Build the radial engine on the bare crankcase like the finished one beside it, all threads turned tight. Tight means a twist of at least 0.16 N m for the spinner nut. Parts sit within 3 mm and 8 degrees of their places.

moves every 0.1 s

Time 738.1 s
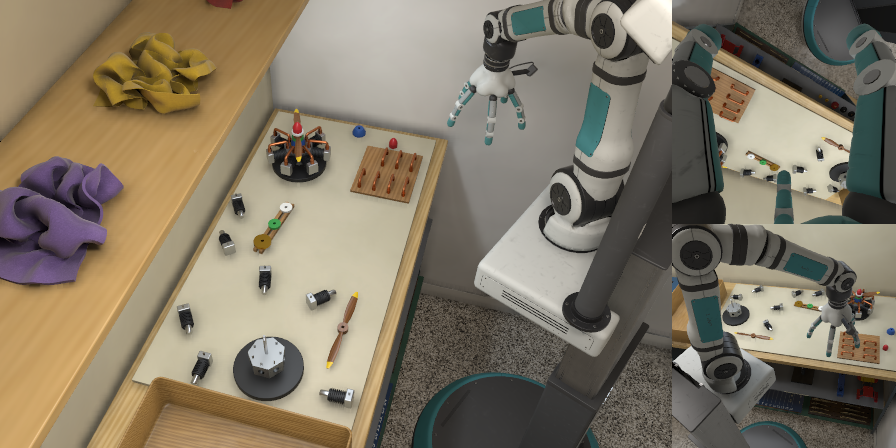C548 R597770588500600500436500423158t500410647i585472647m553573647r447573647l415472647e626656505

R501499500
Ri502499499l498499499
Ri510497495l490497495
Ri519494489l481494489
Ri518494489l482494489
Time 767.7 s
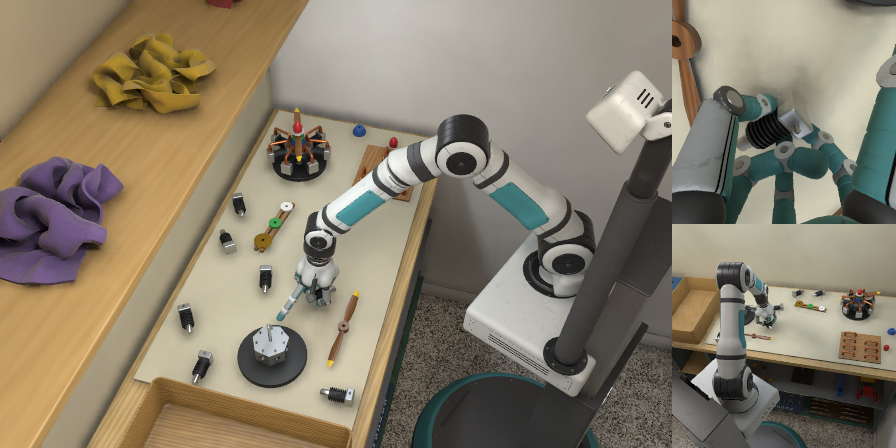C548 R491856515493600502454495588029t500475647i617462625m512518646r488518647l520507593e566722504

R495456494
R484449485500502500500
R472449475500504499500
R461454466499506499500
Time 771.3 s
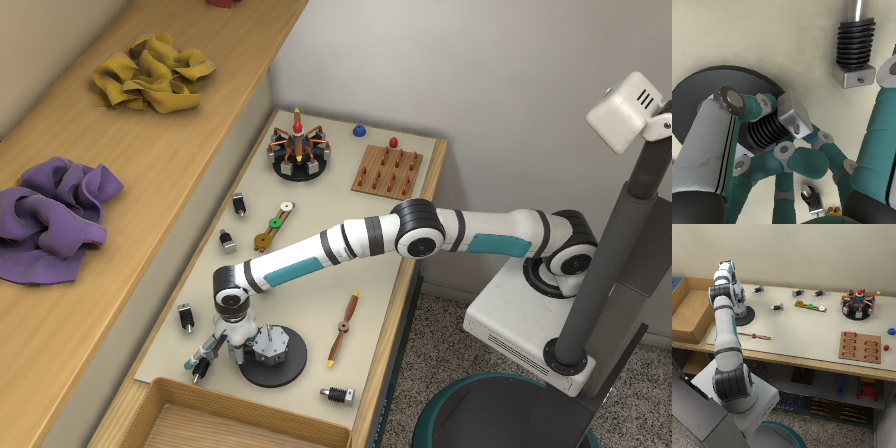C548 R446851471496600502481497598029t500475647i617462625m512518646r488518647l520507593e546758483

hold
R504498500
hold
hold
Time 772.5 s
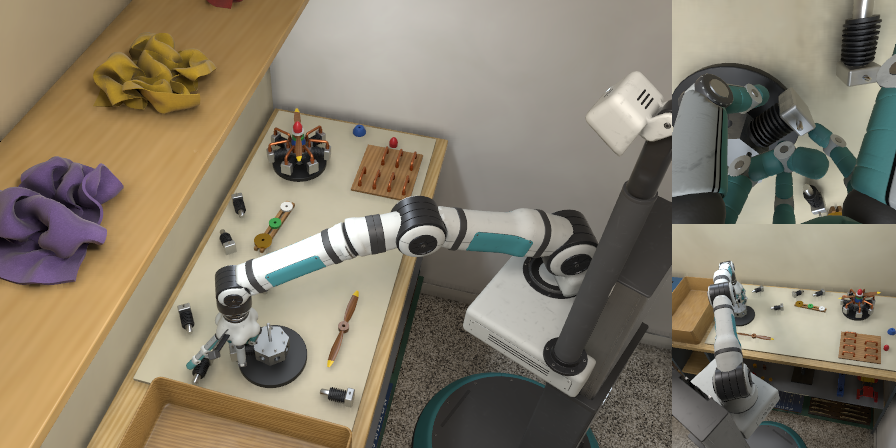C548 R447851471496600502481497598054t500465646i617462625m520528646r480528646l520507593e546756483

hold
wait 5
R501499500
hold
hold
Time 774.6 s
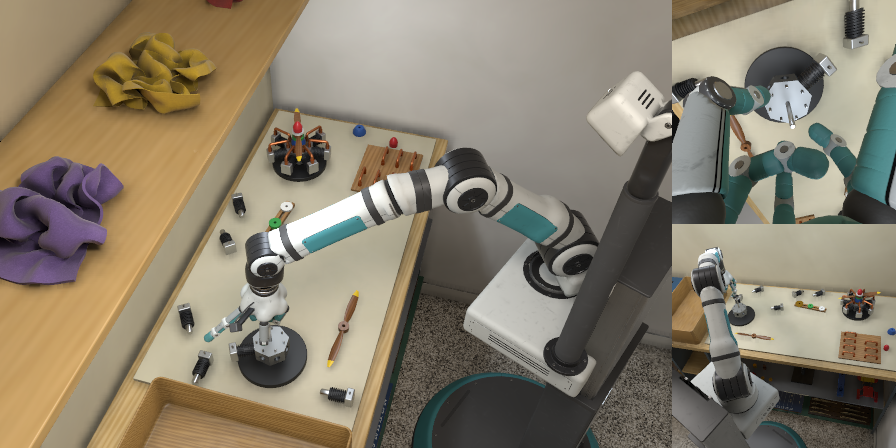C548 R466819464490600500494499600053t500466647i617462625m520528646r480528646l520507593e565724483

R553514479497510505500
R558527478496511504500
R561539476496511504500
R560546476496511504500
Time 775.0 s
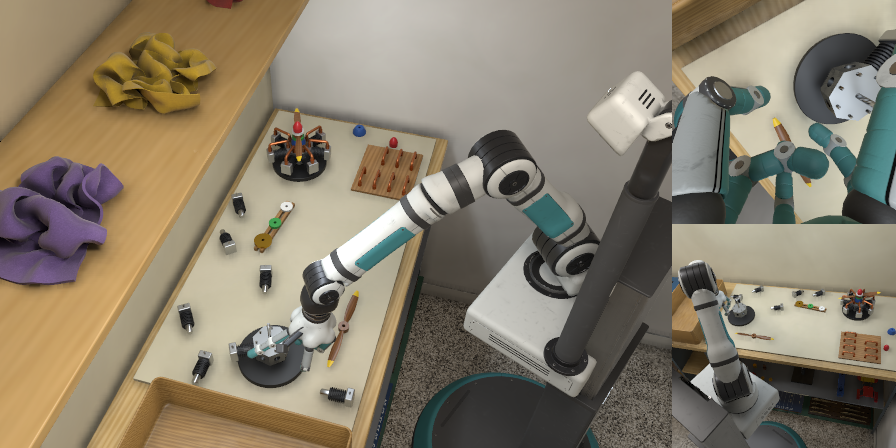C548 R491832454482598497510505599053t500466647i617462625m520528646r480528646l520507593e580711481

R556547478496510504500
R548541482497508504500
R534530488497506502500
R520517493498503501500
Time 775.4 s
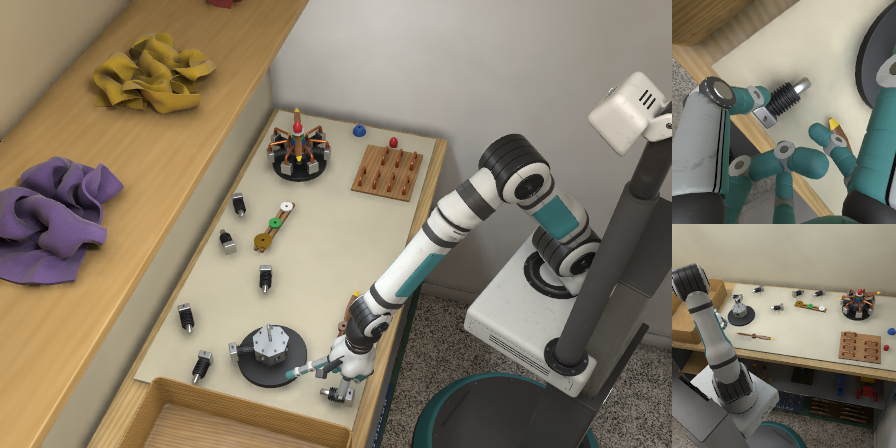C548 R508848447478597495521510597053t500466647i617462625m520528646r480528646l520507593e584709476

R508507498
R503501500
hold
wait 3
R500500501
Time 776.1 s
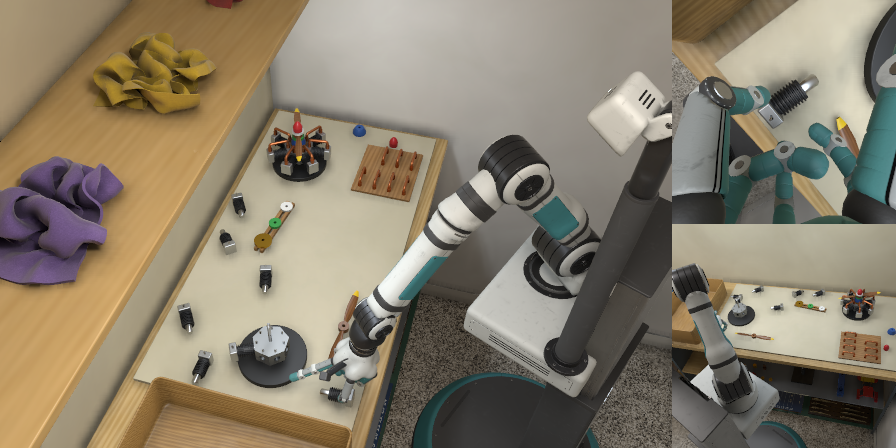C548 R509849446477597495521510597053t500466647i617462625m520528646r480528646l520507593e584710475

hold
hold
hold
R501508500500501500500
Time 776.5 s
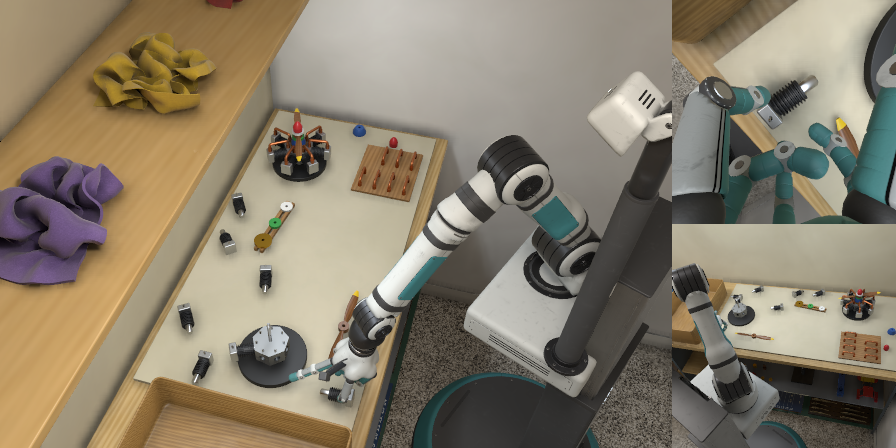C548 R509849446477597495521510597053t500466647i617462625m520528646r480528646l520507593e584710475

R501516500500502500500
R500519500
R501517500
R501513500
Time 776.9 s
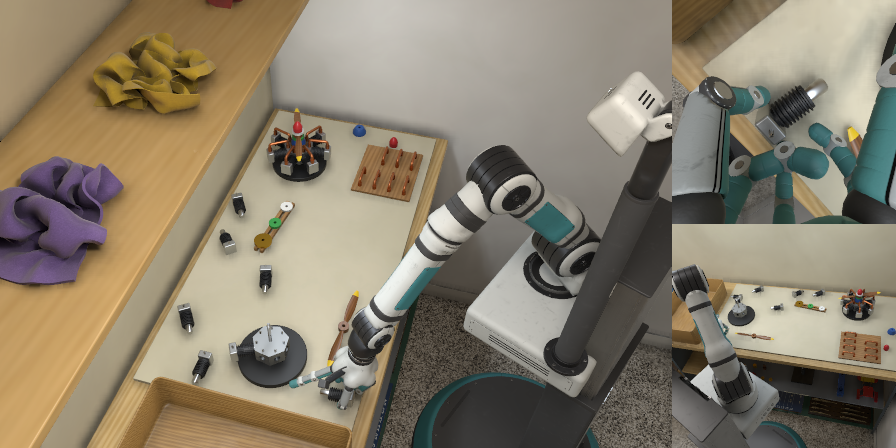C548 R509858446478597495523510597053t500466647i617462625m520528646r480528646l520507593e579714473

R501509501
R501506501
R501504500
hold
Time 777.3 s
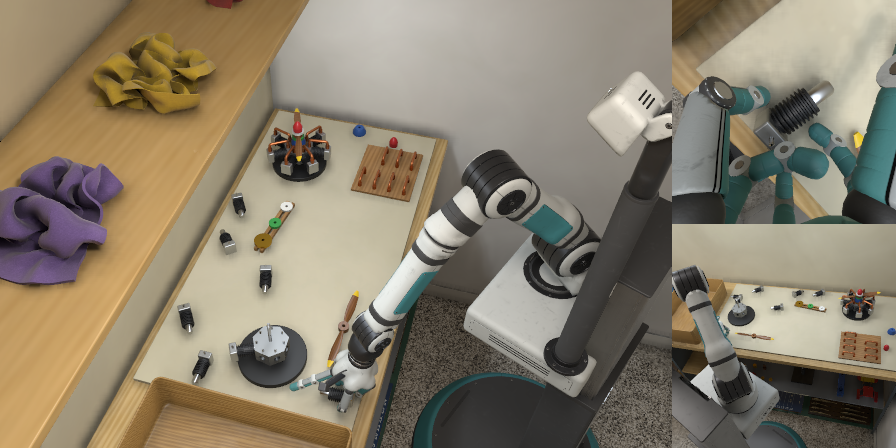C548 R509861446477597495523510597053t500466647i617462625m520528646r480528646l520507593e577715472

hold
hold
R501499501t500512500m496494501r504494501
hold
Rm496494501r504494501
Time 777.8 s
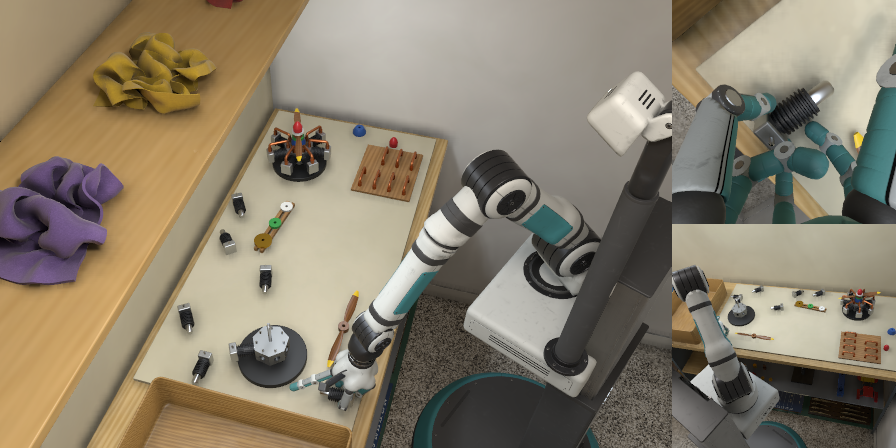C548 R509861446477597495522510597040t500475647i617462625m517524647r483524647l520507593e577716472

Rm495493499r505493499
Rt500504499r504495499
Rt500504498m496494498r506492498
Rt500506497m495493498r506491498
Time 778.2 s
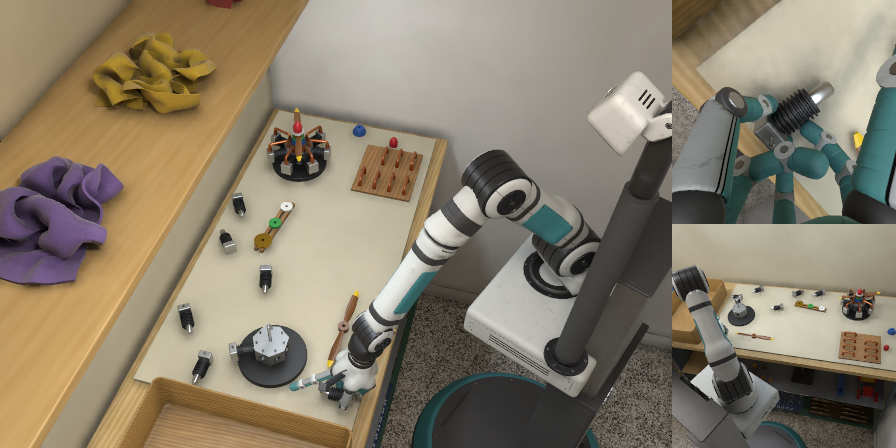C548 R509860446477597495522510597032t500476647i617462625m514520647r487520647l520507593e577716472

Rt500507497m494491498r505490498
Rt500509496m495491497r505489496
Rt500510496m495491497r504489495
Rt500512494m496491495r501491495
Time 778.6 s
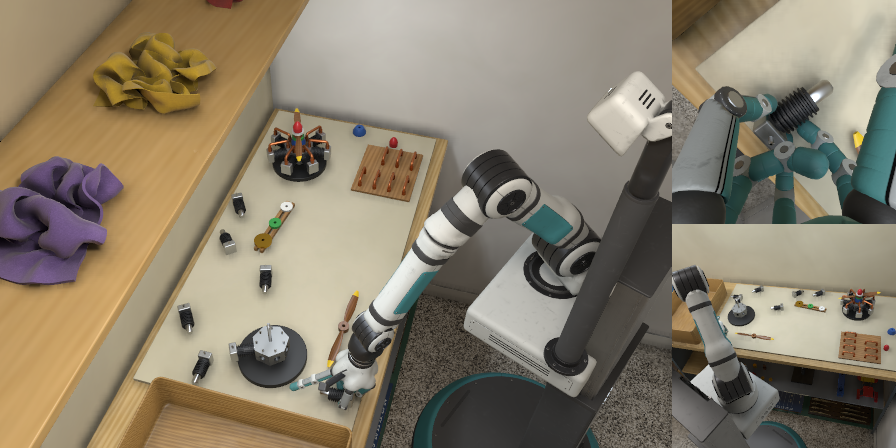C548 R509860446477597495523510597030t500476647i617462625m512518648r488518648l520507593e577715472

hold
R501498500
R501492500
R501484501
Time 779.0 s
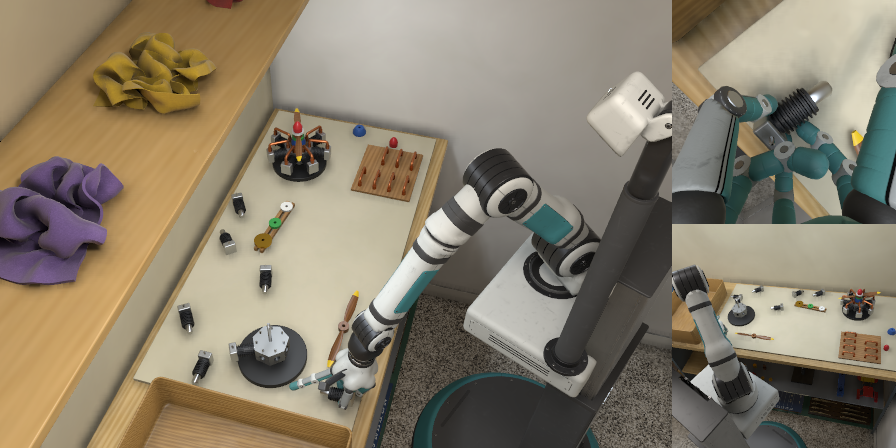C548 R509858446477597495522510597030t500476647i617462625m511518647r486518647l520507593e577715473

R500471501500498500500
R498460501502494500500
R494453501505484500500
R489452501508474499500
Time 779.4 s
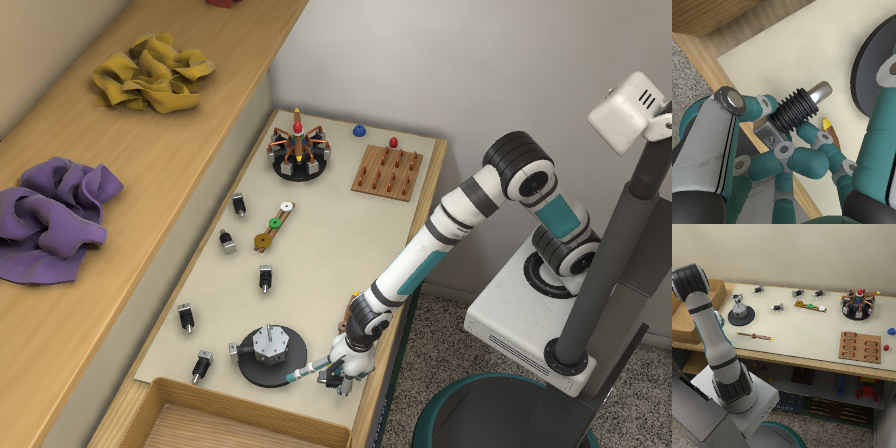C548 R507844447478597496511507599030t500476647i617462625m511518647r486518647l520507593e586708476

R485459501510465499500
R482470501512459499500
R481483502512457498500
R481493502512456497500
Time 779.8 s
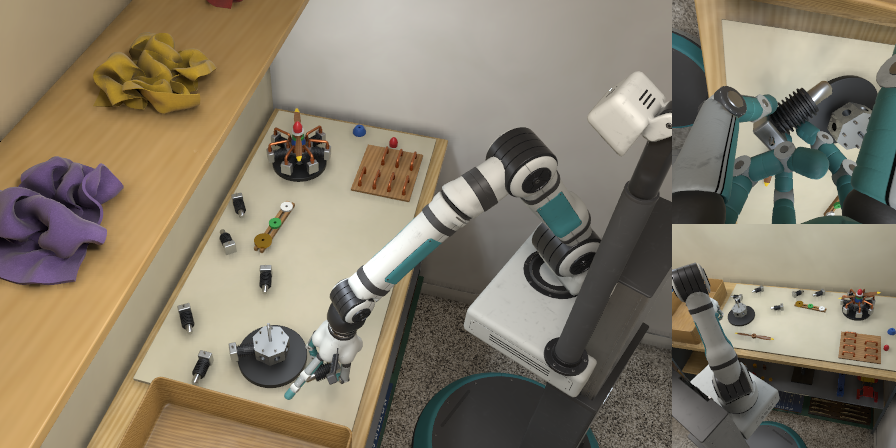C548 R499831447482598501447489584030t500476647i617462625m511518647r486518647l520507593e587707478

R481498502511455497500
R481499502511455497500
R481499502510455497500
R482499501510455496500
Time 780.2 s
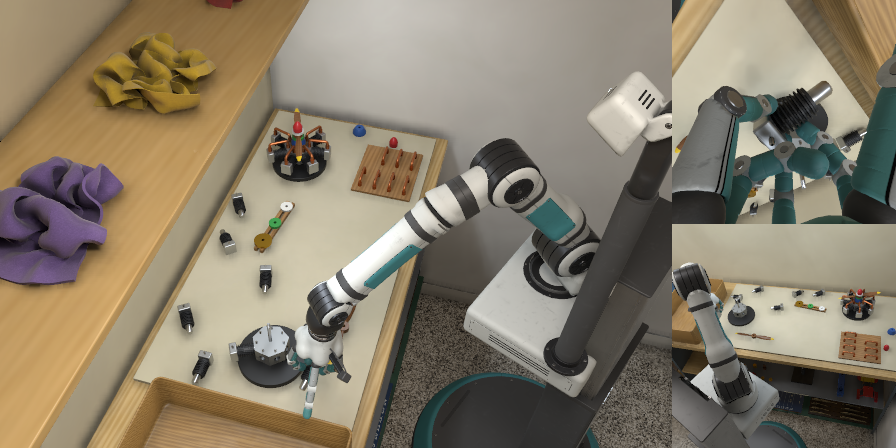C548 R490831448485599505406484530030t500476647i617462625m511518647r486518647l520507593e580712476

R482499501510456495500
R482499501510456495500
R482499502509455494500
R482498502509455493500
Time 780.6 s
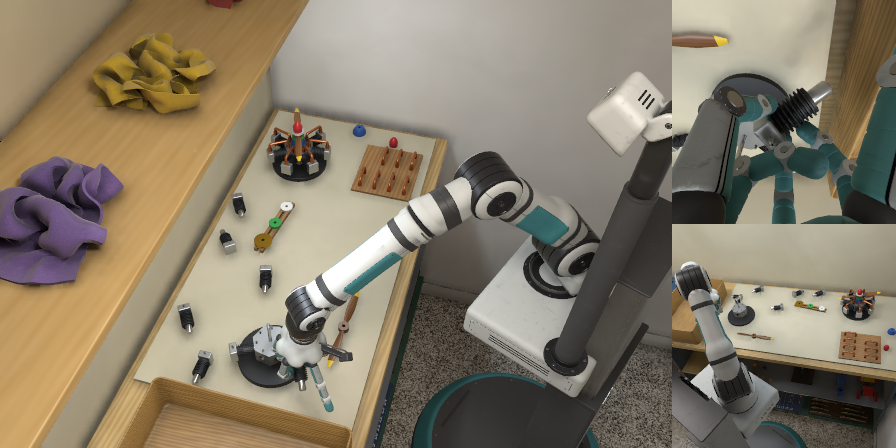C548 R482831448488599510407493463030t500476647i617462625m511518647r486518647l520507593e574718474

R482498502508455493500
R482499501508455493500
R482499501507455492500
R482499501507456491500
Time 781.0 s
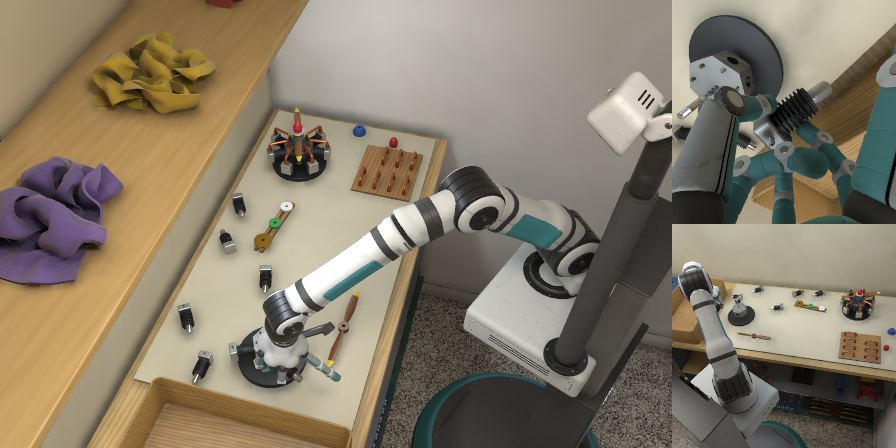C548 R473831449492599515451509413030t500476647i617462625m511518647r486518647l520507593e567725472

R482498502507456491500
R482498502507455491500
R482499501506455490500
R482499501505455489500
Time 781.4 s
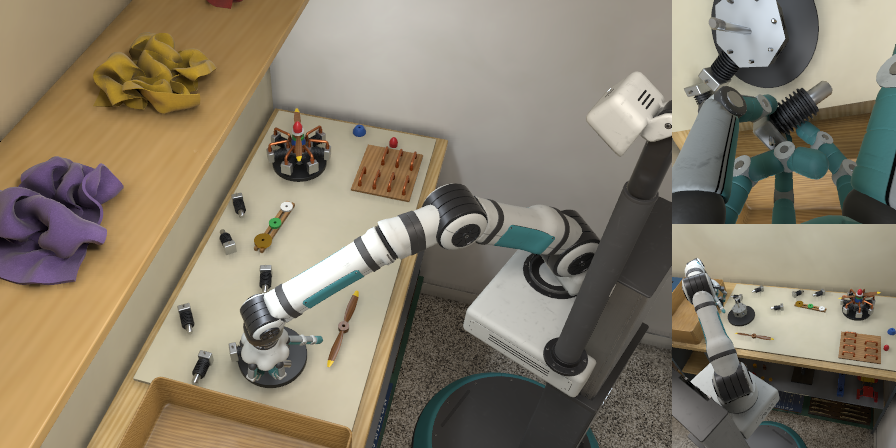C548 R465831449495598520517520404030t500476647i617462625m511518647r486518647l520507593e560734470

R482499501505456489500
R482499501505456489500
R484500501504458489500
R485502501504462489500
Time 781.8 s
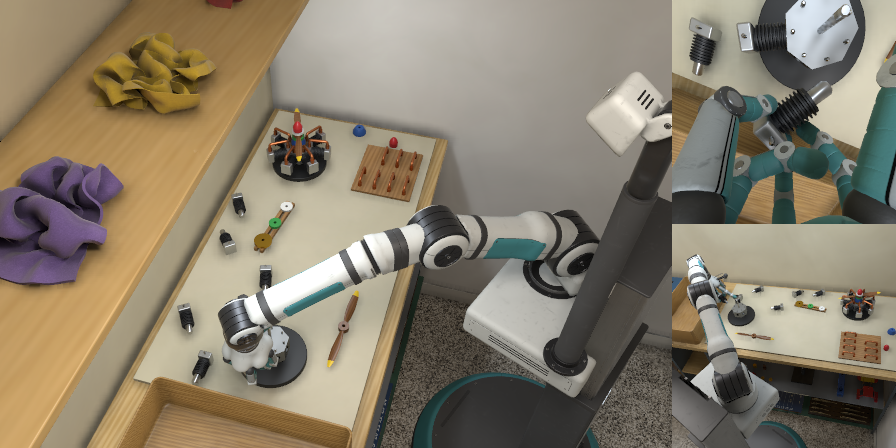C548 R457831450498597524574518435030t500476647i617462625m511518647r486518647l520507593e553747468

R489512501503471492500
R494524501501481495500
R498534501501491497500
R501538500
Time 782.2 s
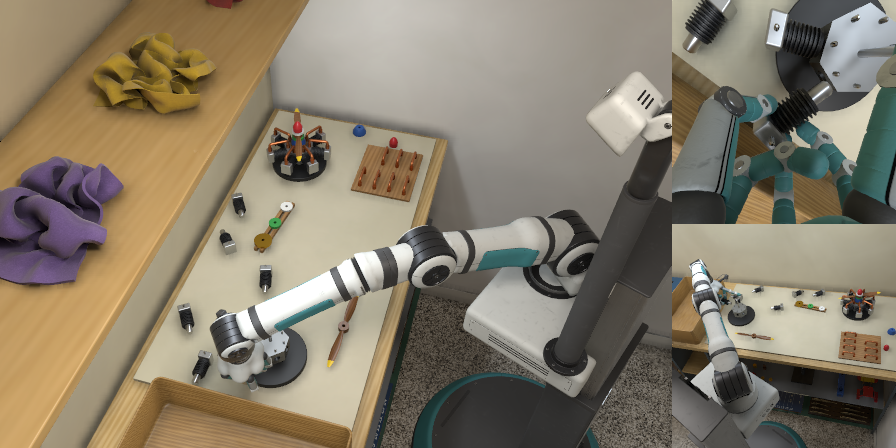C548 R453843450500596526589512456030t500476647i617462625m511518647r486518647l520507593e549760467

R502531500
R502517500
R502507500
R502501500
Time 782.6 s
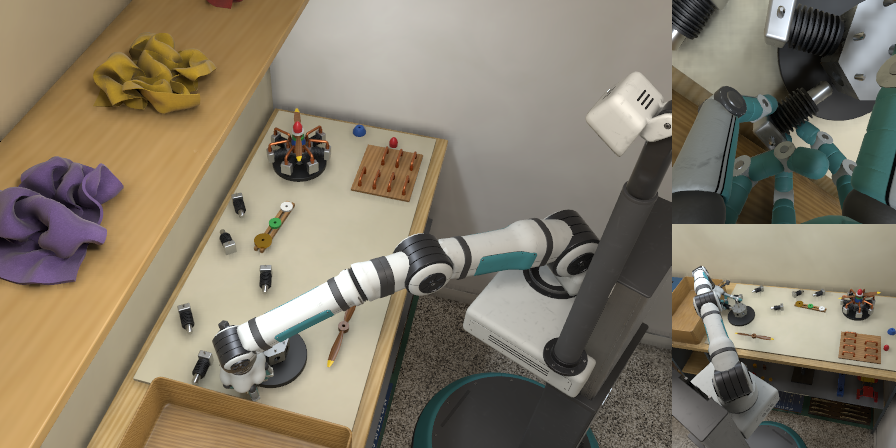C548 R453851450499596526589513455030t500476647i617462625m511518647r486518647l520507593e548765466

hold
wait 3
R503497500
R504497500500499500500
hold
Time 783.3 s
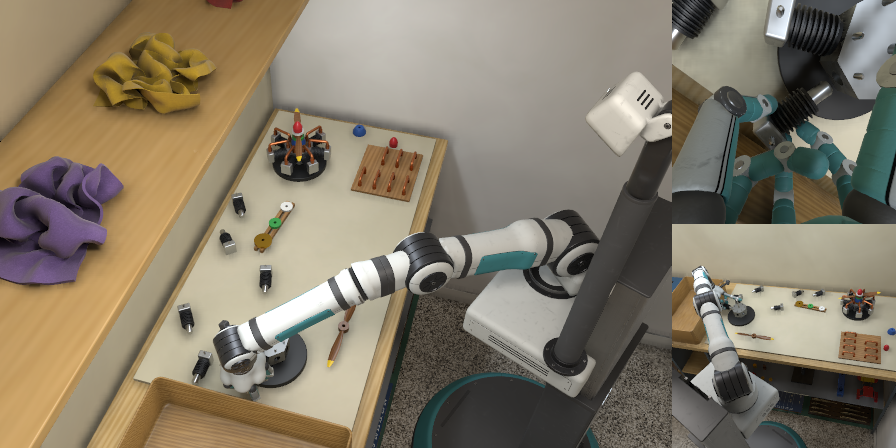C548 R454850450499596526589513456030t500476647i617462625m511518647r486518647l520507593e548764466

hold
hold
R502499503500499497500
R503499505500497494500
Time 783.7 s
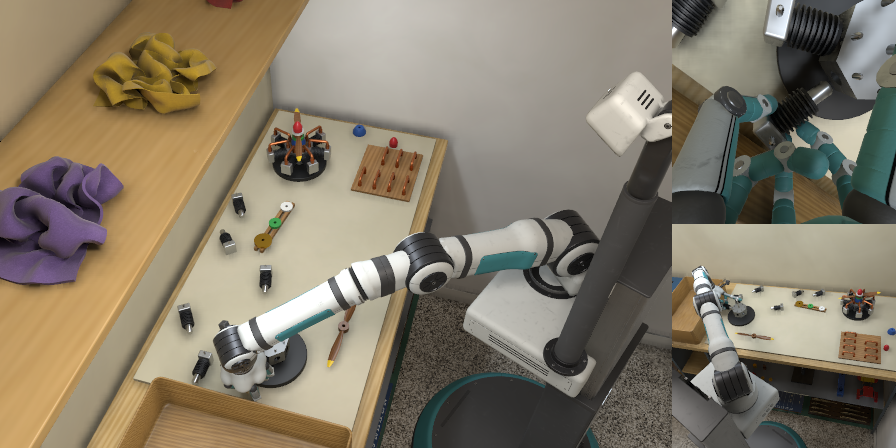C548 R454850450501596526589511457030t500476647i617462625m511518647r486518647l520507593e548765467

R504500506
R505499506
R505497507500500500500
R506497508
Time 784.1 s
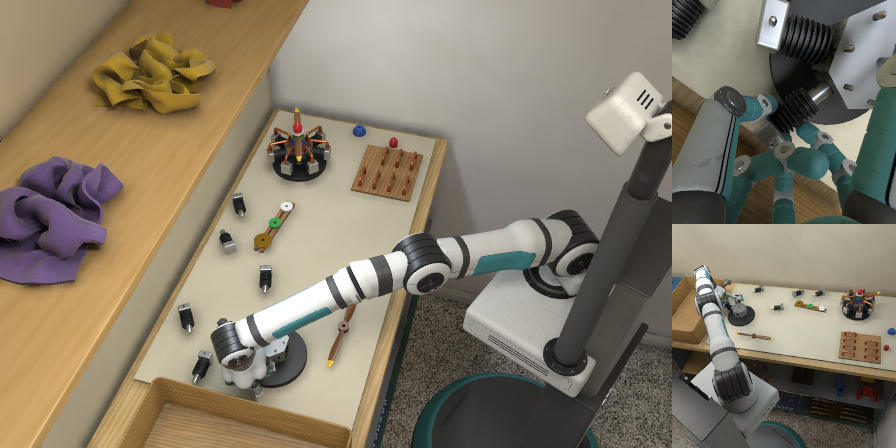C548 R455851453504596526591508459030t500476647i617462625m511518647r486518647l520507593e547766468

R507499509
R506498508
R506498507
R505498505
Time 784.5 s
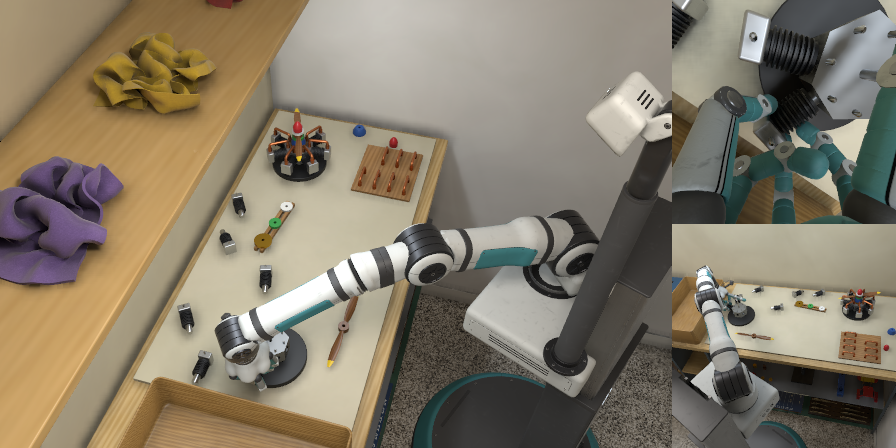C548 R457851456504596526591508459030t500476647i617462625m511518647r486518647l520507593e548760469

hold
R502498502
hold
hold
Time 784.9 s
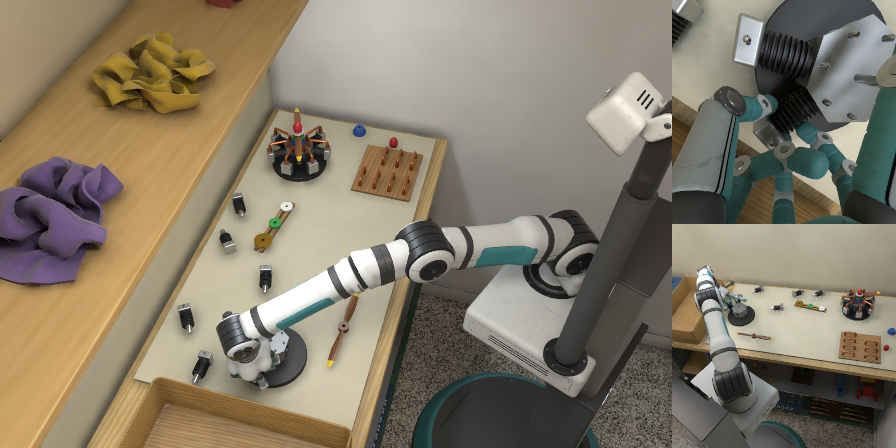C548 R457851457504596526591508459030t500476647i617462625m511518647r486518647l520507593e548759470

hold
Rt500497500m502503500r498503500
Rt500487499m504506499r496506499
Rt500490497m505506499r496506499
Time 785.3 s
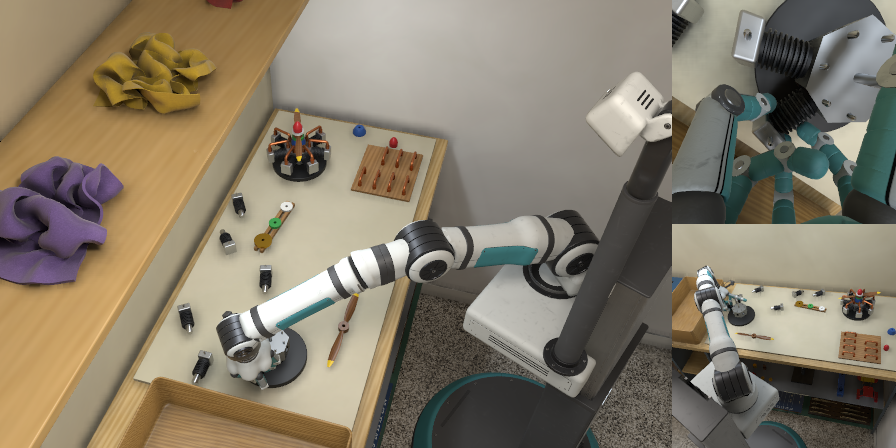C548 R457851457504596526591508459035t500472647i617462625m512520646r485520647l520507593e548759470

R502499500t500488498m505505499r495506499
Rt500496501m507507501r496506501
Rt500500502m505505501
Rm504503501
